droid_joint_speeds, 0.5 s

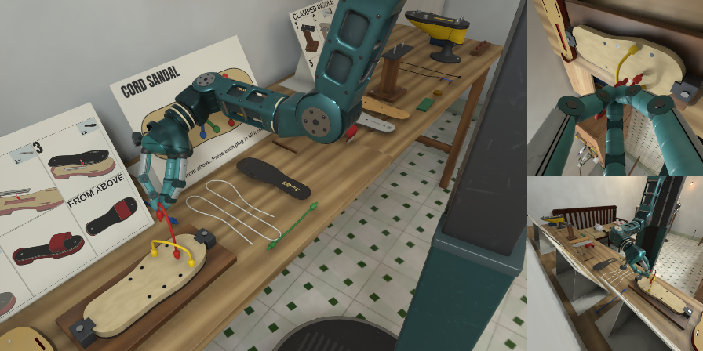R joints 3 6 83 71 -80 126, 406 177 150, -22 62 -75, -59 -70 -40, 0, tips 0 -6 154, 6 3 153, -8 4 153. Torso joints 833. Base. Camera -73 564 669, 42 -67 -62, -85 -52 -1

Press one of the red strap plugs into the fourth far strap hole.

[0.00, 0.10, -0.57, 0.11, 0.13, -0.45, 1.00, 0.000, -0.005, 0.002, 0.007, 0.003, 0.004, -0.008, 0.004, 0.005, 0.000, 0.000, 0.000, 0.000]
